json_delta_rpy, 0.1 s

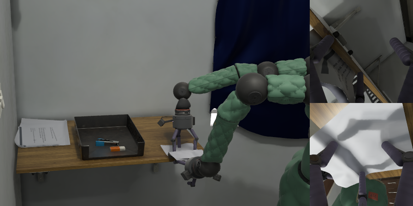R 584 105 866, -16 17 -97, 68 -69 -23, 89. L 534 159 813, 62 -63 -47, -33 33 -88, 102. Camera -119 1610 1591, 47 -83 -30, -86 -50 4

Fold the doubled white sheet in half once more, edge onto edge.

{"right": {"grip": 0.87}}
